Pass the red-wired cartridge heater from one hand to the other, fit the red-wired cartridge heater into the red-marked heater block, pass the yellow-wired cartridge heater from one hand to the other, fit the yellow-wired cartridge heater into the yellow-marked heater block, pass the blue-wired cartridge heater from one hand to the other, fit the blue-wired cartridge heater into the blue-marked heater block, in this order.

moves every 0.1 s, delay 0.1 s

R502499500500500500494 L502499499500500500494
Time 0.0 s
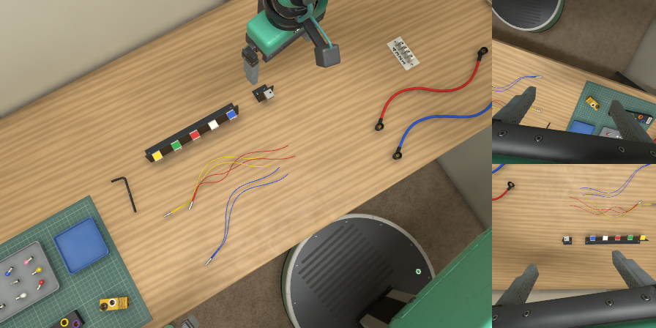C577 R515647329500600500424500435110e606606348 L467671212499600500424500436110e484617121

R499504496499502500500 L497501501501501502500
R493512490497506500486 L490505504502503506488
R486521483496510499500 L481510506504506510500
R481528477494514499490 L474514508506508513489
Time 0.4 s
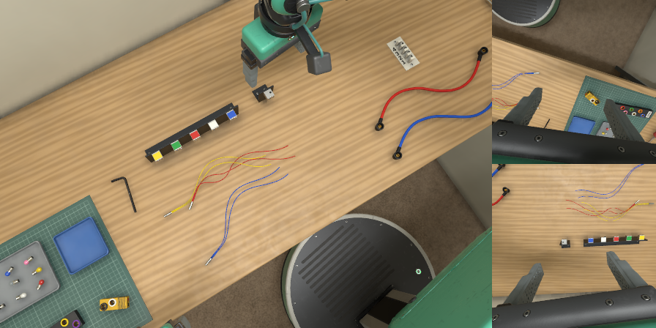C577 R512651326500600497420498440094e604607348 L464672213494600502422496438092e484618121

R478532473493516499500 L472514509506510515500
R478532473493517499491 L474512510505510515490
R479532473493517499500 L475511510505511515500
R479531474492516499490 L477509510505512515490
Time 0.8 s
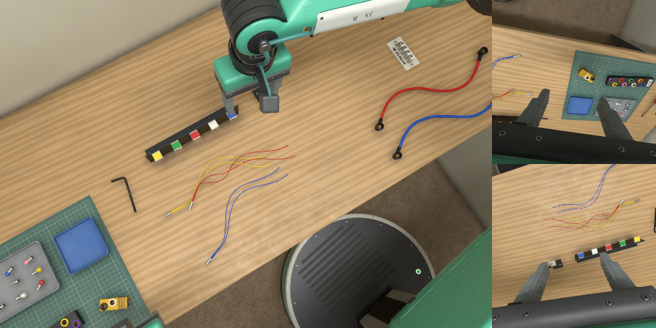C577 R501667314501599486407496465075e592617344 L450679218472595514415482451071e484622120

R479531475492516500500e479519491 L480507510504512515500
R479531475493517500490 L482506510503512515490
R478531474493517499500 L483505511503513515500
R478532474493517499491 L485504511503513514491
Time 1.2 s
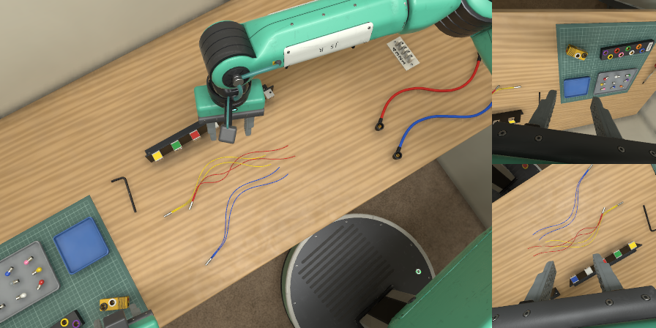C577 R492679304498597476401494486055e585623341 L442682222457587523413467464051e484622119

R477532474493517499500 L488503511502513514500
R478531474493516500490 L491503511502513514491
R477532473493516500500 L493503512501514514500
R476534474493516500494 L495501512501514513492
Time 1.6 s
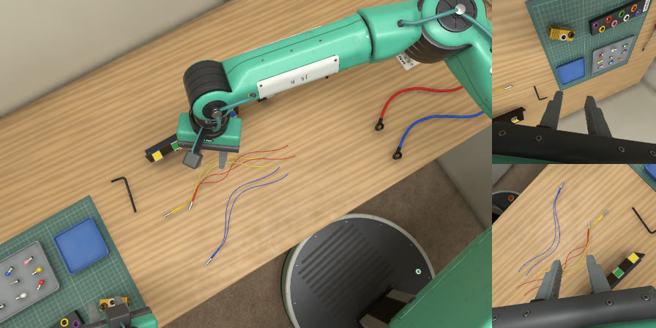C577 R480696291492594466401497515036e575636334 L436685228445575536417447483033e484622119

R477536475493515500500 L497501512501513512500
R479539476495512500500 L498501511501512512497
R482540479497507500500 L500501509500510509500
R486539483499503500500 L500500506500507506500
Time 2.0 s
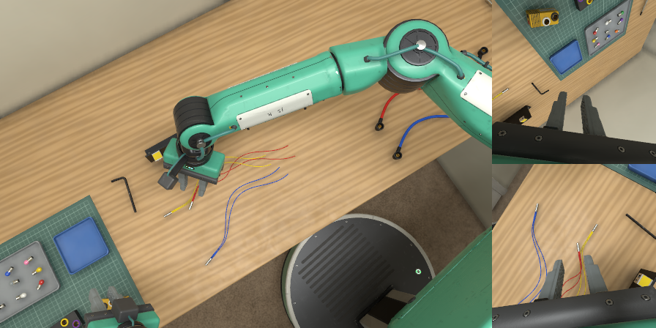C577 R471711281487591461405500532030e569645328 L434686232441566546424435496022e484623119

R490533488 L500499504501504504500
R494523492500501501500 L501499502500502502500
R498512496
R500504499
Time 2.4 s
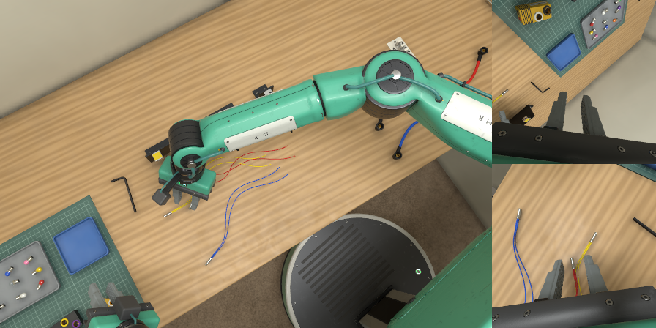C577 R467724276486591460406500534030e564655320 L434686233441564549427432500022e483624119

hold
hold
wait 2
L502498499
R503498500 L503497499
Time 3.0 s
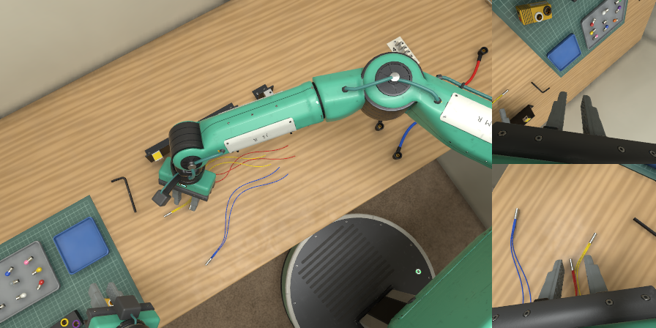C577 R467724277486591460406500534030e564656320 L434686233441564549427432500022e483624119

hold
R503498500
hold
hold
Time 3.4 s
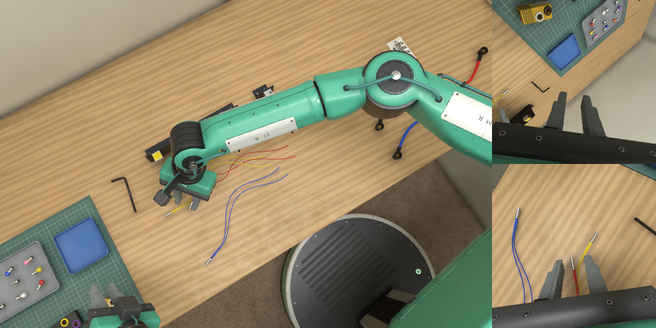C577 R467724277486591460406500534030e564655320 L434686233441564549427432500022e484623119

R501505491500499500485
R500511484500498500484e492506486
R501514487500498500500
R501513494
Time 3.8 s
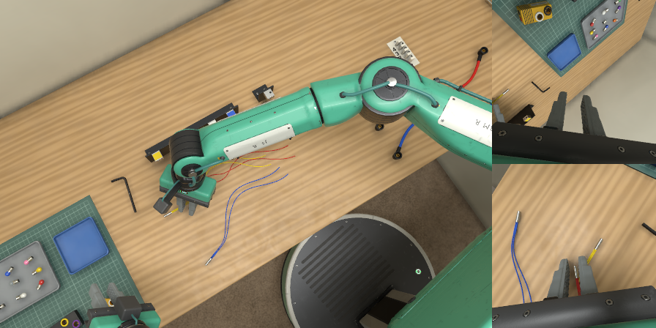C577 R467728272487591460405500532014e563657317 L434686233441564549427432500022e484624119

R502509500
R502504502
R503500505
R504499507
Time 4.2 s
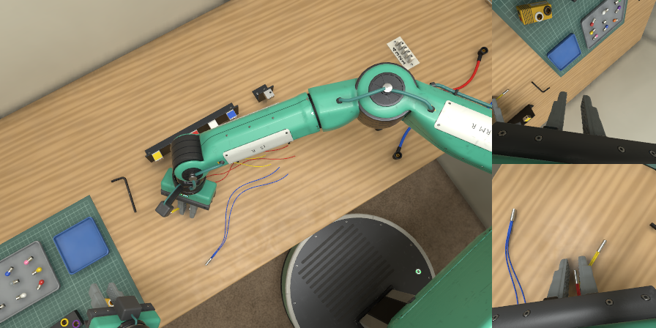C577 R467731272487591460405500532014e562659317 L434686233441564549427432500022e484624119

R504499506
R503500503
hold
hold
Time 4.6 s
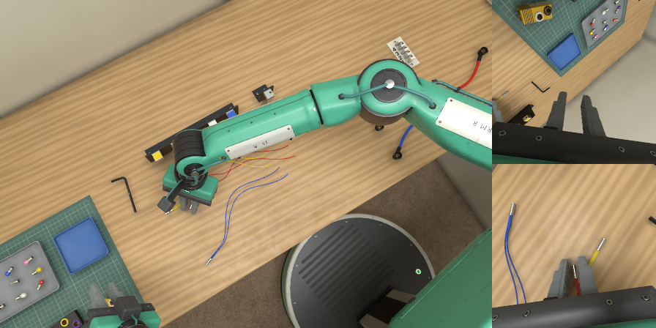C577 R468731274487591460405500532014e563659318 L434685233441564549427432500022e484624119

R502500500500500500486
hold
hold
hold
R502498499
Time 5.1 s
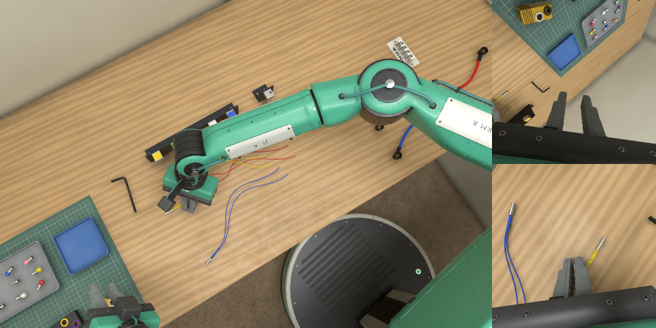C577 R468731275486591460405500532005e564659319 L434686233441564549427432500022e484624119

R502488499
R501477499499501500500
R501473499496506498500
R502476499491510496500
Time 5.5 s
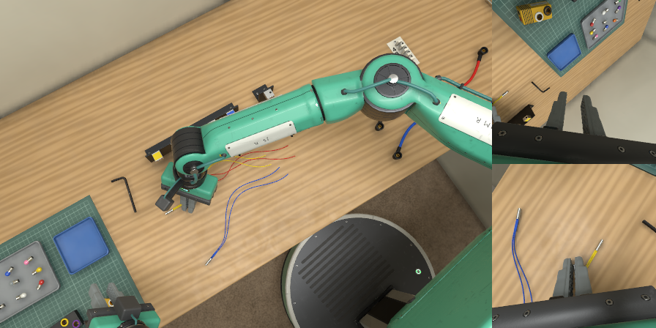C577 R468724274486590458406502535005e564655320 L434686233441564549427432500022e484623119

R502482498489513496500
R501488498489513496500
R501492498489513495500
R501493498488513495500
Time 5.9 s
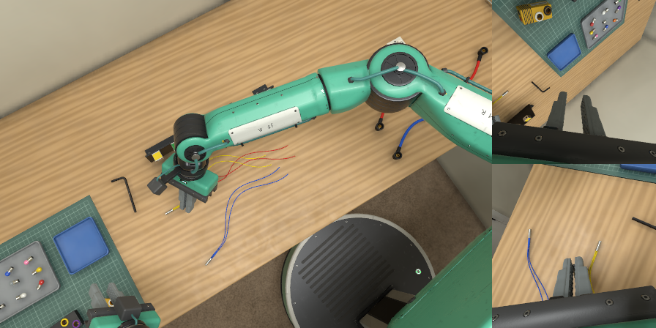C577 R468718274484584448414514549005e566656324 L434686233441564549427432500022e484623119

R501493498488514496500
R502493499489514496500
R501493498489513495500 L503499502500502503500
R501494498489513495500 L504500504500505506500
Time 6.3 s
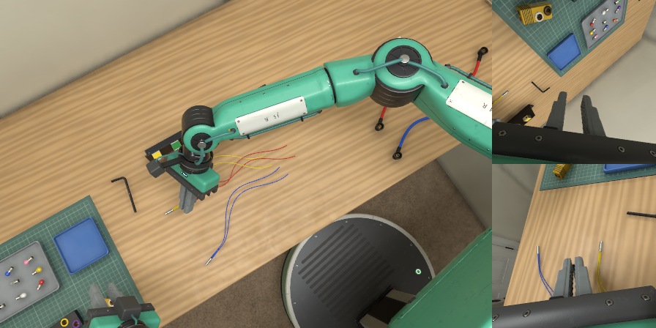C577 R468716273477575438428529562005e570659328 L434685233441563550427431501022e484623119

R501494498489513496500 L504502505500508508500
R500493499489514496500 L505502507499510510500
R500492499489514495500 L507502507499511511500
R501493499489513495500 L508503507499512512500
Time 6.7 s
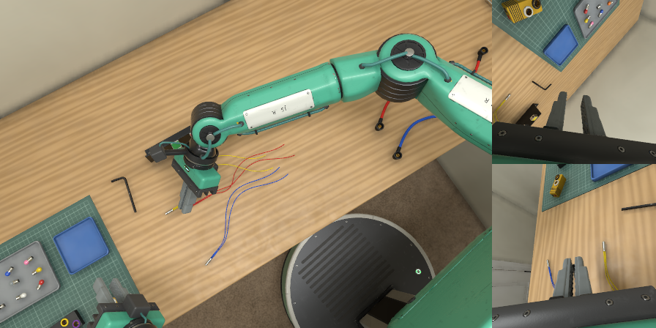C577 R467713272469567432444545569005e573662332 L435687236440556557437423510022e484625119

R501494499489513496500 L509504505498512512500
R501494499489513496500e509503508 L511505505498511512500
R500493501489514495500e507502507 L512505504499511512500
R500493500489514495500 L513506504499512512500
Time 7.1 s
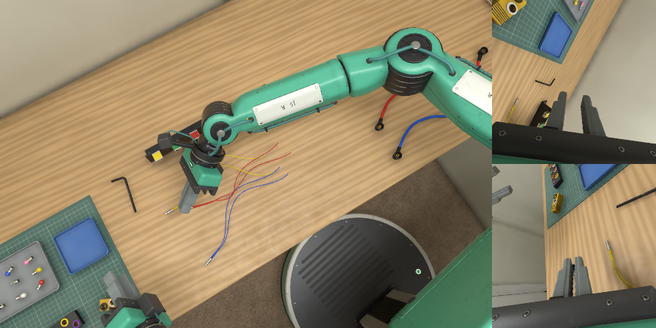C577 R467711272458556429465562570005e578664337 L440689239441546567458412523022e484627118

R501493499489513496500 L514506504498511512500
R500493500489513496500 L515506506498511512500
R500493501489514496500 L518506509498511512500
R500494500489513496500 L521507512498511512500
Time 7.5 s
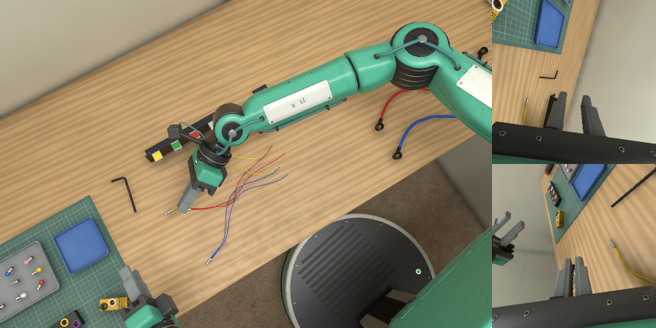C577 R466708272447548430484575564005e582665340 L446693242446538575479408532022e483630118

R500493500489513495500 L528507519499511511500
R501493501488514495500 L534509525499511511500
R501493501489514496500 L538509528499511510500
R500493501489513496500 L539509529499511509500
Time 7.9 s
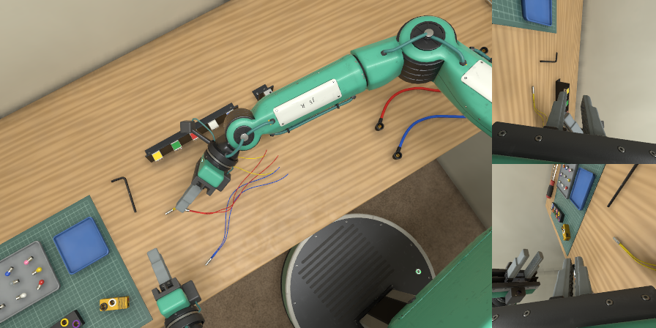C577 R466706272438541433499585553005e585665342 L457697250452532582498407535022e479638121

R500493501490512496500 L535507527500509508500
R501494501491511496500 L530506523500508507500
R501496501493508497500 L523504517500506505500
R501496500496506498500 L517503512500504504500
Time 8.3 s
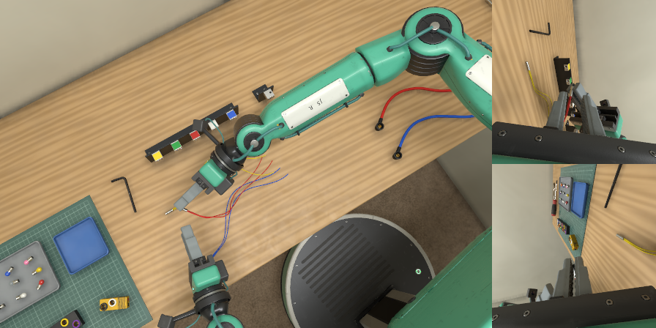C577 R465704273429536440514592538005e587661345 L472700262461528588514408535022e473656129

R501497500498503499500 L510501506
L504499501500501500500
L501499500
hold
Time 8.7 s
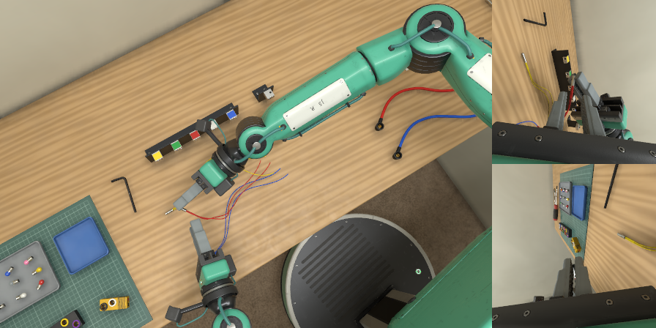C577 R465703273427535441516592536005e586660345 L474701264462527588516408535022e472658130

hold
hold
L500503506500500501495
L499507513500501501493
L499507515
